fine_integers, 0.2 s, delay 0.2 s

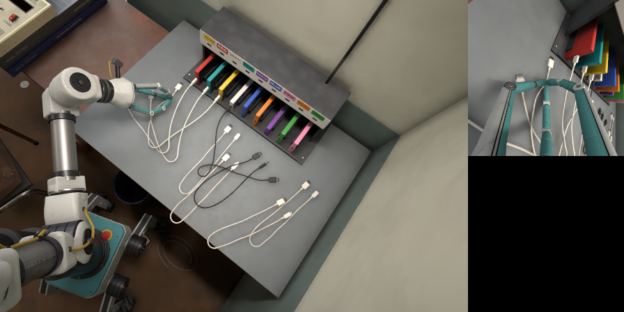R 560 -175 13, 52 -48 -71, -34 -87 35, 0, tips 0 -5 200, 4 4 201, -5 4 201. Base. Camera 180 -464 841, 32 3 -95, 33 -94 8
56001,-17543,1335,25272,-3034,8538,0,0,-515,20037,419,397,20112,-491,435,20085,0,0,0

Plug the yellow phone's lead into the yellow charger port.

52382,-16301,1215,25284,-3050,8467,42,0,224,19764,-532,-316,19711,438,-244,19730,-21,4,0
